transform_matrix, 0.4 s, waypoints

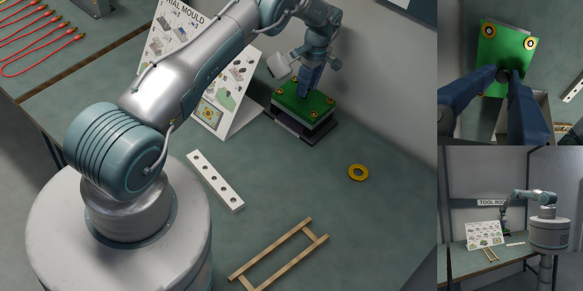R 706 94 132, -14 0 -99, -99 3 14, 27. Base. Camera -178 -449 1156, 43 44 -79, 71 -70 0
matrix: -0.027 -0.990 -0.135 0.706 -1.000 0.027 0.004 0.094 0.000 0.136 -0.991 0.132; gripper: 0.027
base: 0.000 0.000 0.000

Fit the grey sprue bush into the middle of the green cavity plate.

matrix: -0.028 -0.991 -0.134 0.706 -1.000 0.028 0.005 0.094 -0.001 0.134 -0.991 0.124; gripper: 0.019
